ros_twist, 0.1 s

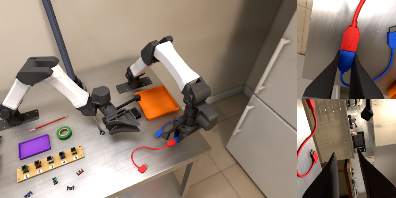R 411 177 935, 97 24 0, 0 2 100, 36. L 495 315 877, -2 -3 -100, -99 -14 3, 21. Camera 871 10 1601, -63 29 -72, 42 91 0

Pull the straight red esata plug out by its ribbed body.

right_twist: {linear: {x: 0.015, y: 0.142, z: -0.010}, angular: {x: -0.01, y: 0.00, z: -0.02}}
right_gripper: {position: 0.036}
left_twist: {linear: {x: -0.084, y: -0.101, z: 0.117}, angular: {x: 0.00, y: 0.00, z: -0.15}}
left_gripper: {position: 0.017}
